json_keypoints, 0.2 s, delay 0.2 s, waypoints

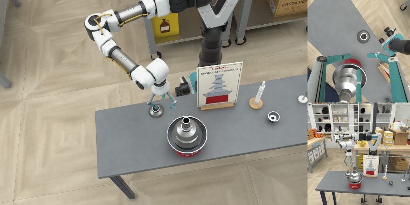R 380 -378 218, 0 0 -100, -29 96 0, 62, tips 0 -37 199, 32 19 200, -33 19 199. Base. Camera 1087 -431 1519, -49 1 -87, 21 97 -11
{"arm": {"points": [379.4, -377.6, 338.1, 391.8, -417.0, 218.2, 367.6, -338.5, 218.0], "thumb": [0.0, -37.4, 199.3], "index": [32.3, 19.1, 199.9], "middle": [-32.6, 18.7, 199.3]}, "base": [0.0, 0.0, 0.000]}

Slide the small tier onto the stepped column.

{"arm": {"points": [319.6, -407.5, 242.3, 332.1, -446.6, 122.3, 308.0, -367.9, 122.3], "thumb": [0.0, -36.9, 199.4], "index": [32.5, 19.2, 199.9], "middle": [-32.5, 18.5, 199.4]}, "base": [-0.1, 0.9, 0.000]}
